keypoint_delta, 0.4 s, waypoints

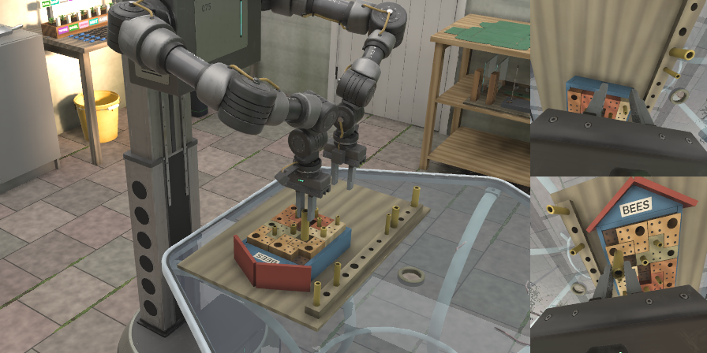R 109 865 1422, 1 100 0, -81 1 59, 20. L 224 881 1620, 0 100 0, 81 0 -59, 39. Base. Camera 1772, 0 47 88, 100 -1 0

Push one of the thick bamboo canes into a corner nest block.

R435508505481500512513500489 L613500551500500500500500500 B500500500
